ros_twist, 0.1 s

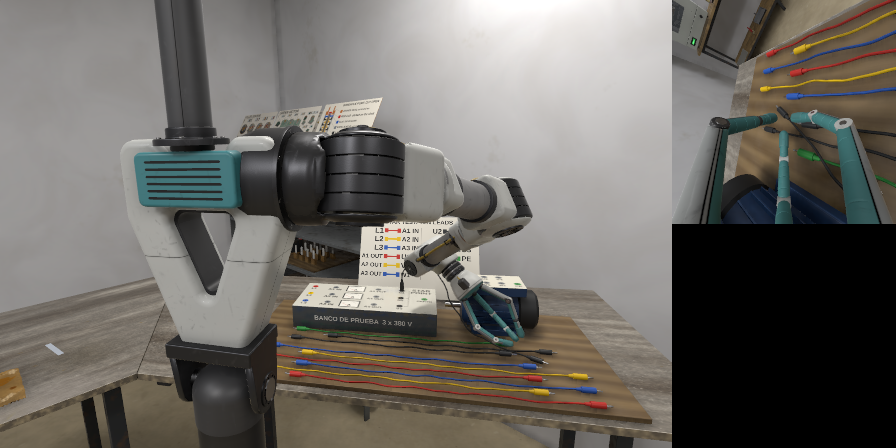R 535 -488 961, -37 -68 -63, 30 56 -78, 24, tips 0 -18 199, 16 9 199, -16 9 200. Base. Camera -462 -307 1461, 94 26 -21, 26 -97 -3

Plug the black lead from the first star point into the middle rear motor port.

twist: {linear: {x: 0.000, y: 0.000, z: 0.000}, angular: {x: 0.00, y: 0.00, z: 0.00}}
gripper: {position: 0.024}
thumb: {thumb_x: 0.000, thumb_y: 0.000, thumb_z: 0.000}
index: {index_x: 0.000, index_y: 0.000, index_z: 0.000}
middle: {middle_x: 0.000, middle_y: 0.000, middle_z: 0.000}
cmd_vel: {linear: {x: 0.000, y: 0.000}, angular: {z: 0.00}}
